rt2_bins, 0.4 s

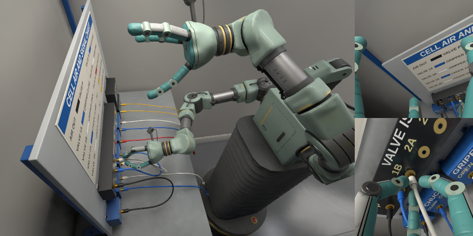R 743 -5 1064, 97 -2 -22, -22 0 -98, 18, tips 0 -17 147, 15 9 146, -14 8 146. L 655 42 1535, 98 0 -17, 0 -100 0, 142, tips 0 82 147, 71 -41 147, -71 -41 147. Base. Camera 675 392 1732, -20 -64 -74, -97 21 8

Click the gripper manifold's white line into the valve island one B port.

0 128 128 127 129 117 130 223 128 128 128 128 128 128 128 128 128 128 128 128 128 128 128 0 128 128 128 128 128 128 128 128 128 128 128 128
